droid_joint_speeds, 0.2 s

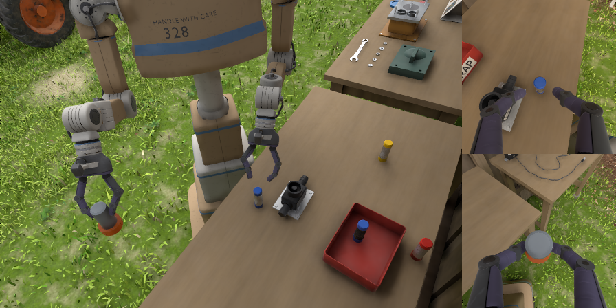R joints 14 3 3 114 12 -89 82, 491 -339 1084, 62 -7 -78, -12 -99 0, 33, tips 0 -26 145, 0 24 146. L joints -4 0 -26 109 3 -67 86, 401 90 970, 56 -27 -78, -44 -90 0, 44, tips 0 31 146, 0 -30 146. Torso joints 688. Base. Camera 963 -24 1711, -67 4 -74, 18 98 -11

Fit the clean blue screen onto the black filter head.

[0.00, 0.00, 0.00, 0.00, 0.00, 0.00, 0.00, 0.85, 0.000, 0.000, 0.000, 0.000, 0.000, 0.000, 0.09, -0.08, 0.03, -0.37, -0.03, 0.25, -0.01, 0.70, 0.000, -0.008, 0.000, 0.000, 0.015, -0.005, 0.000, 0.000, 0.000, 0.00]
